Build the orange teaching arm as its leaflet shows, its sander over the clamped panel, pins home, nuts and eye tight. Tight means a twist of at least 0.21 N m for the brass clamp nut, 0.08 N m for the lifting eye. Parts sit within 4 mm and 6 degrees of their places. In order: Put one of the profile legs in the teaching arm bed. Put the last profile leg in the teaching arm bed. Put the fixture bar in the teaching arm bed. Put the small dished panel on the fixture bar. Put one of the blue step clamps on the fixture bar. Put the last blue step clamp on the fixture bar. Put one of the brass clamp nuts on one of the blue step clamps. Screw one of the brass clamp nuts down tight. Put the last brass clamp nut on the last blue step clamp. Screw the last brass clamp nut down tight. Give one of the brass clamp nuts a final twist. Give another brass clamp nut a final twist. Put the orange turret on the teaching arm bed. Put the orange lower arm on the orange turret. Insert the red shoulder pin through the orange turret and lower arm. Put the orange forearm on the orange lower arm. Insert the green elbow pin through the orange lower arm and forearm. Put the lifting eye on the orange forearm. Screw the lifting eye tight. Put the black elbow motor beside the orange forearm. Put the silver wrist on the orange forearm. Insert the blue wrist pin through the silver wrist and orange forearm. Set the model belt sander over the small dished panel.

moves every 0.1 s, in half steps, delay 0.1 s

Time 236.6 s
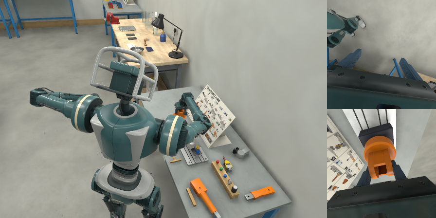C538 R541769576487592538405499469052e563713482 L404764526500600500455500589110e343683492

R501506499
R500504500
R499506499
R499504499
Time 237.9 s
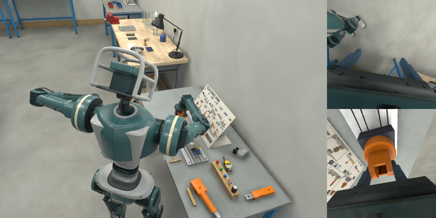C538 R541773576487591538405499469052e562714481 L404764526500600500455500589110e343683492

hold
hold
hold
hold
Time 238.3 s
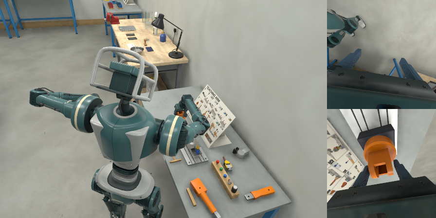C538 R541772576487591538405499469070e561714482 L404764526500600500455500589110e343683492

hold
R502494496
R503480492
R506464483
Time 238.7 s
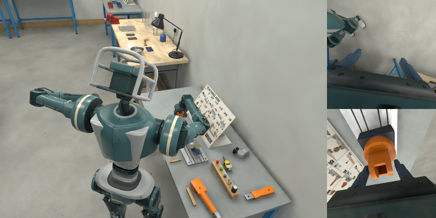C538 R541772576487591538405499469070e562714481 L404764526500600500455500589110e343683492

R506450478
R508448459
R509454437
R509468417e566494435
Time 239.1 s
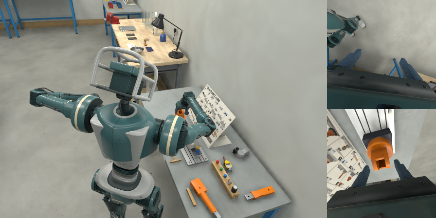C538 R543762569487591539405500469070e569712477 L404764526500600500455500589110e343683492

R508480413
R506492425
R504498449
R502500470
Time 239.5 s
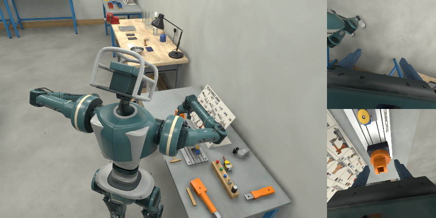C538 R545758553487591539405500469070e581712464 L404764526500600500455500589110e343683492

hold
hold
hold
hold
R499500499 B500500499
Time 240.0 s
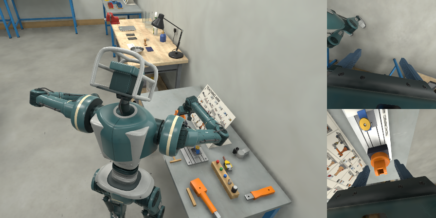C538 R545758551487591538405499469070e583712461 L404764526500600500455500589110e343683492

B496496490
B488488474
B479480455
B473475442
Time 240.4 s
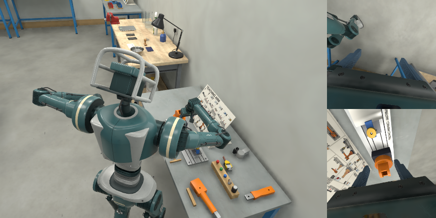C538 R552758543489592538404500473070e585712455 L410765526500600500460500591110e346683493

B470473436
B470473436
B474476443
B480481456
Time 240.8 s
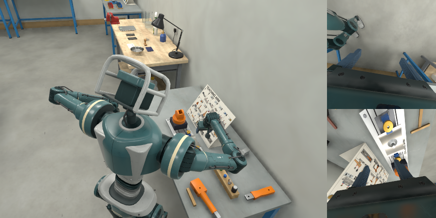C538 R578758509496591540400499491070e594712418 L435764518500600500477500597110e365683498

B488489474
hold
hold
hold
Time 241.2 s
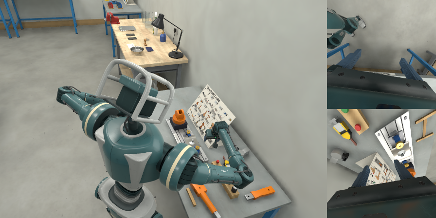C538 R585758497498591541400499498070e595712400 L443764515500600500483500599110e375683499

hold
hold
hold
hold
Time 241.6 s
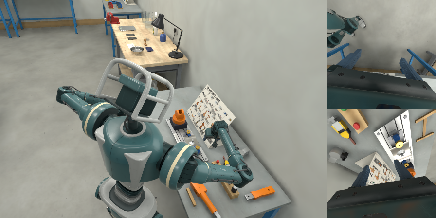C538 R585758497498591540400499498070e595712400 L443764515500600500483500599110e375683499

R512504489499498499492
R526508475499494496500
R542514457498484489500
R555518445495470480500
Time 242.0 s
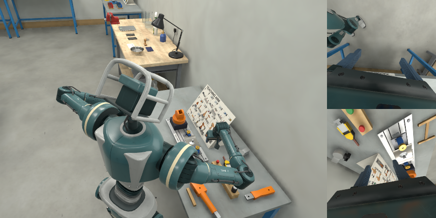C538 R589759493499592540400502495062e596711398 L443764515500600500483500599110e375683499

R564522437491458470500
R568524433490450466500
R570524431488446464500
R570524431484446466500
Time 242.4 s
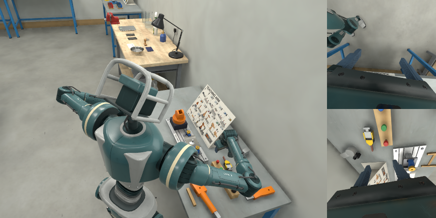C538 R602764480507593535409521463062e599708387 L443764515500600500483500599110e375683499

R568522433483446467500
R570522431481446465500
R571522430481446468500
R571524430480444470500
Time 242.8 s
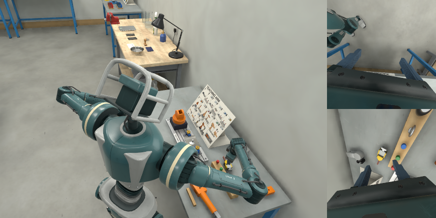C538 R617768466517594528438533429062e600704377 L443764515500600500483500599110e375683499

R570522431477446470500
R568522433475446471500
R571522433474446472500
R570524431472446474500
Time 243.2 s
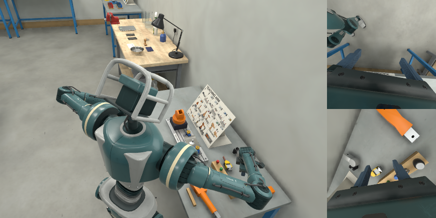C538 R631773451526594522477528407062e601700370 L443764515500600500483500599110e375683499

R570526431471446475500
R568528435470448476500e500488489
R567532443474456481500
R561534451481466485500
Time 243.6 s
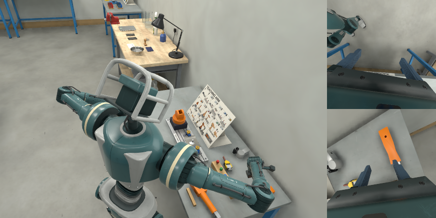C538 R648780436536592514521506402062e600697366 L443764515500600500483500599110e375683499

R543534467489480491500
R529528484
R513516496499498499500
hold
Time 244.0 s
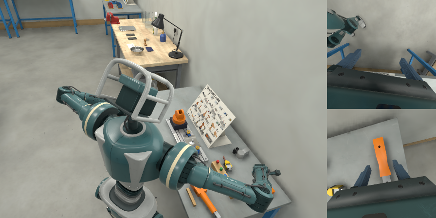C538 R654785431538591513530501405062e600699367 L443764515500600500483500599110e375683499

hold
R500500500
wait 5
R499500501
hold
hold
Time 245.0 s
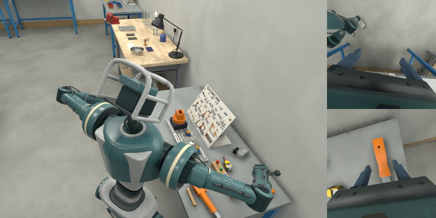C538 R654786432539591513530500405062e600700367 L443764515500600500483500599110e375683499

hold
R506516503
R510534505499500501500
R515548508
R521552508
